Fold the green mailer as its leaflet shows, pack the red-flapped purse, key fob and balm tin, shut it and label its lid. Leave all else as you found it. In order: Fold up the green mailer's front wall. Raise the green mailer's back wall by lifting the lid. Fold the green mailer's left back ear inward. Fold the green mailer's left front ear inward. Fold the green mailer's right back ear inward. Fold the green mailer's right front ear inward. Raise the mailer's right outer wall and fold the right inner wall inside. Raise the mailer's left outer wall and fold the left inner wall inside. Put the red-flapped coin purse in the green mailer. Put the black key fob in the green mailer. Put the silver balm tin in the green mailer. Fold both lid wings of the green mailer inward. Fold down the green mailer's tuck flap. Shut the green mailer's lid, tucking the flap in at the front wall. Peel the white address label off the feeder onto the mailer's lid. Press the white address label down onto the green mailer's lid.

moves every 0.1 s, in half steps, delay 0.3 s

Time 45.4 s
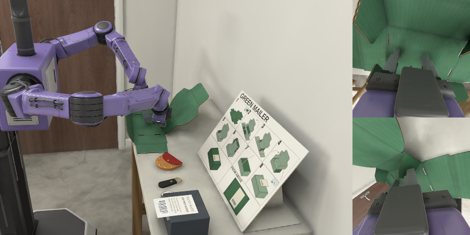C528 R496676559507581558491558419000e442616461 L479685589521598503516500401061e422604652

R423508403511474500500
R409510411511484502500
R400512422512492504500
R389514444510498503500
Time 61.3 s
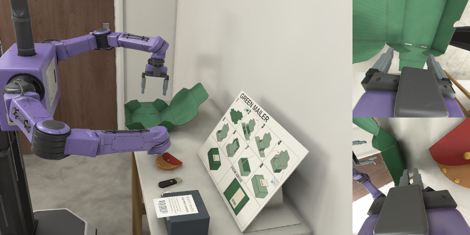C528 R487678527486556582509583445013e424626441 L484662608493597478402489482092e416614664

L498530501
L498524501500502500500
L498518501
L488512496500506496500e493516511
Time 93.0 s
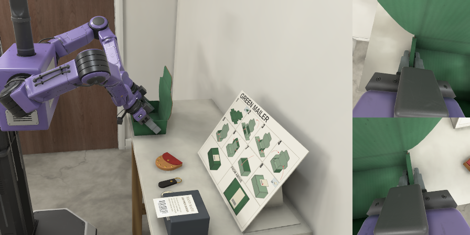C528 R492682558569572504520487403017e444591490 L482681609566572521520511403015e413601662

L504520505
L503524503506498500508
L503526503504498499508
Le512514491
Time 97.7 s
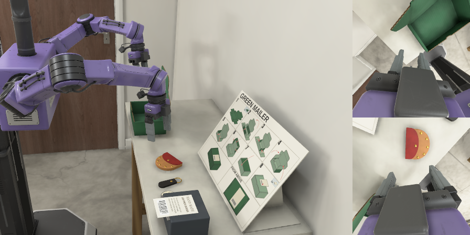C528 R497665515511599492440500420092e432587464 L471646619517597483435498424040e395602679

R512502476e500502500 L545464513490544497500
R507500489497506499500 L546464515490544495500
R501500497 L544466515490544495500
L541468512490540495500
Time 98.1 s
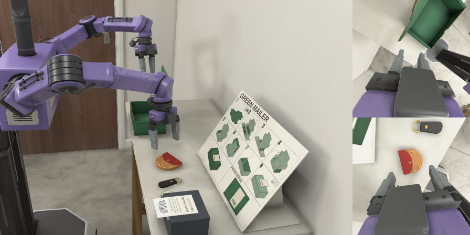C528 R502666505511599488425500434092e432587464 L478640622513596473417495445040e400603676

L531474510492532497500
L524480506495522498500
L512488504497514499500
L505496502
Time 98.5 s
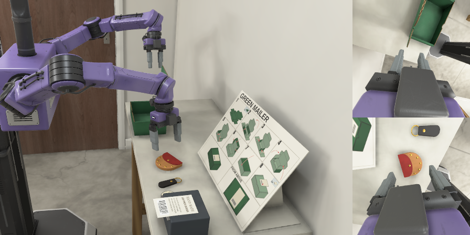C528 R502666505511598486424500436092e432587464 L486634624506593465405495468040e407603671

L503500501
hold
hold
hold
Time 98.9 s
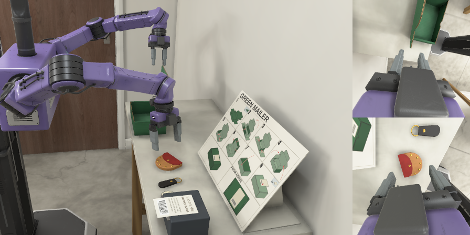C528 R502666504511598486424500435092e432587464 L488632625504593463403495477040e409603669

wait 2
L498498501
L496498500
hold
L497498499
hold
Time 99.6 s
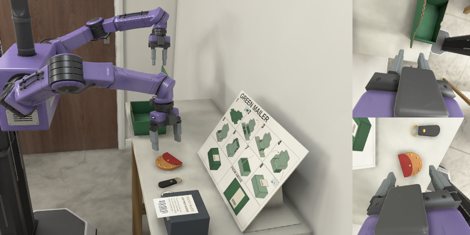C528 R502666505511598486424500435092e432587464 L488632625504593463403495476040e408603669

hold
hold
R502516499500496500500
R502534499500494500500
R503556497500490500500
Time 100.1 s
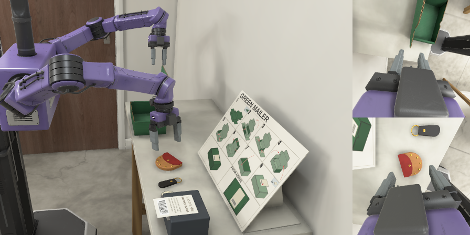C528 R502666505511598486424500435092e432587464 L488631625504593463403495476040e408603669

R503568497500490500500e517530494
R503566497500492500500
R501558497
R500546500
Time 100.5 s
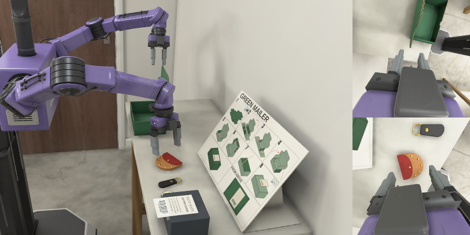C528 R503674504512598487427500432092e434590464 L488631625504593463403495476040e408603669

R500538500
R500524500
hold
hold
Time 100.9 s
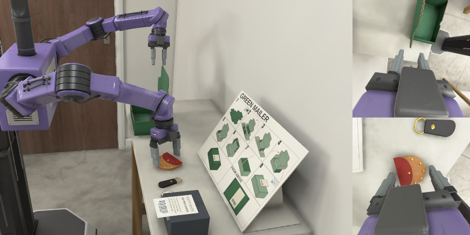C528 R503684504512598487428500431092e436594464 L488631625504593463403495476040e408602669

R498500501502498499497
hold
R500500500500500500497
hold
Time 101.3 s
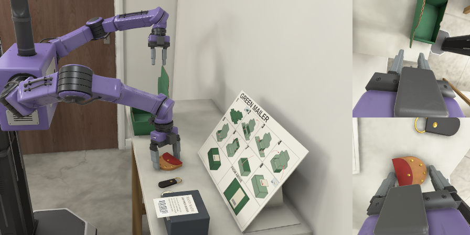C528 R503685504512598487428500430089e437594464 L488631625504593463403495476040e408602669

R500500500500500500497
hold
R500498500500500500497
hold
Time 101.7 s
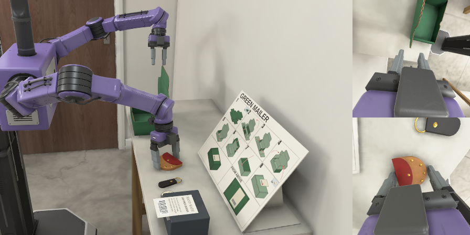C528 R503685504512598487428500430083e437594464 L488631625504593463403495476040e408602669

R500500500500500500497
hold
R498498501500500500497
R500484500
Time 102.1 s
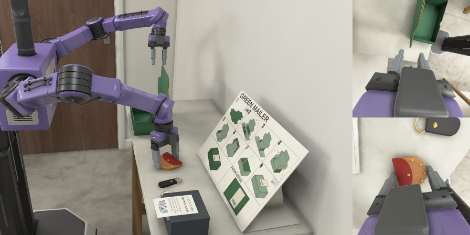C528 R503685504512598488428500430079e437594464 L488631625504593463403495476040e408602669

R500468500500500500497
R500444500500500500497e484484491
R498426501500500500497e481478490
R500414500500500500497e478474491
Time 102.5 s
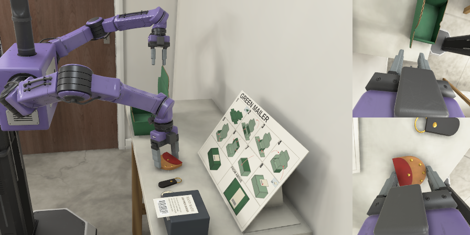C528 R503683504512598488428500430077e436593464 L488631625504593463403495476040e408602669

R500414500500500500497e479472495
R500430500
R500448500500500500497
R500470500
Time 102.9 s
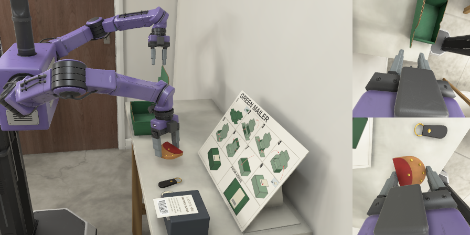C528 R503669504513598488429500430076e432589463 L488631625504593463403495476040e408602669

hold
R500496500500500500497
hold
hold
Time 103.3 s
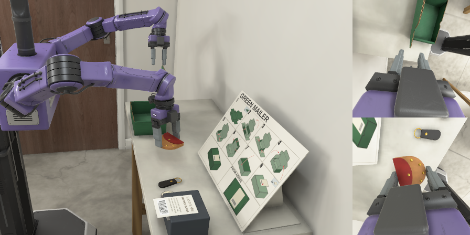C528 R503663504513598488429500430075e431587463 L488631625504593463403495476040e408602669

R492500518500494500500
R483500541500488500500
R473500570500478500500e508492521
R466498592500470500500e513492529
R461498607500464500500e516490537
R458496616500462500500e518488547
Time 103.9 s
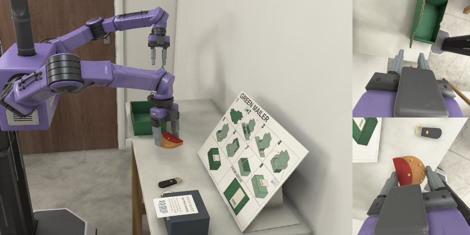C528 R501663508513598488432500427075e431586465 L488631624504593463403495476040e408602669

R457494619500460500500e518488553
R456492621500460500500e517490558
R457490623500460500500e519492561
R457488623500460500500e518494564
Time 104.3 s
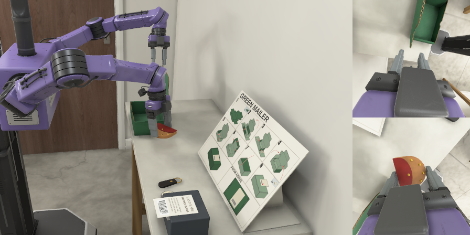C528 R495662527515598491449500414075e434584472 L488631625504593463403495476040e408602669

R457488625501460502500e517496568
R459490624503460501500e517500573
R466498626502460499500e519508578
R471506626502460499500e520516582
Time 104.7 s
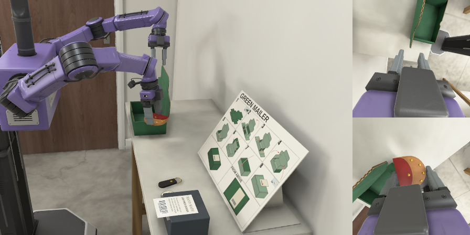C528 R487661548517598494471499404075e437582484 L488631625504593463403495476040e408603669

R478512624500460500500e522526586
R483520620500462500500e520532587
R488532611502464499500e519540585
R492546599502470499500e516546577
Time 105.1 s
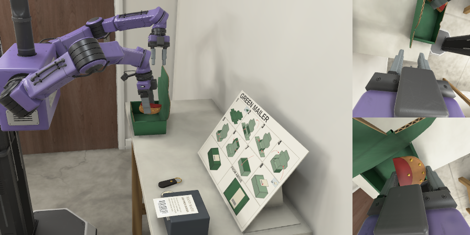C528 R481661570518598499495500400075e440585498 L488631625504593463403495476040e408602669

R499566566502480499500e517550556
R505582535
R508582510502496499500
R508570499
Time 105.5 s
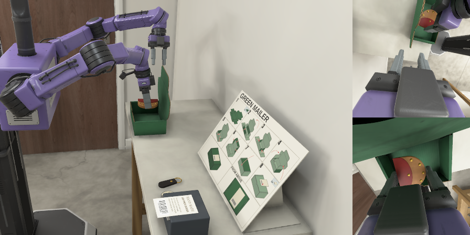C528 R479667589517599502516499401075e443592512 L488631625504593463403495476040e408602669

R505552496
R503542497500500500508
R500526500
hold
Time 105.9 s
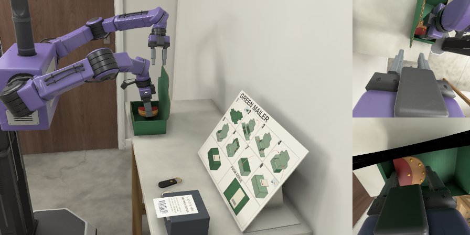C528 R480680592517598503519500402075e445598515 L488631625504593463403495476040e408602669

R500502500
hold
hold
hold
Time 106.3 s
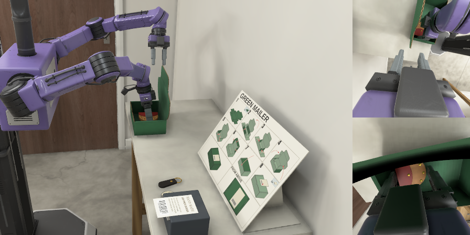C528 R480684592517599503519500402083e446600516 L488631625504593463403495476040e408602669

R499480498e500494494
R497458499e496484489
R496428500e490470485
R494410496500500500497e485458482
R498404477e487454464
R501412452499498503500e488456447
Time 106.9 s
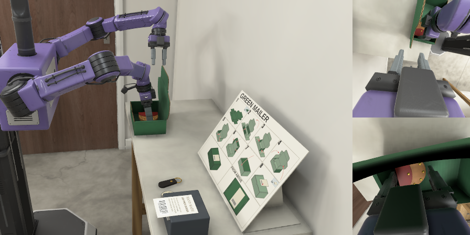C528 R480680592517599503519500402083e445597515 L488632625504593463403495476040e408603669

R512438419499494503500e496470420
R520462394498492505497e497484403
R527480379498492505500e498496392
R527486374498492507497
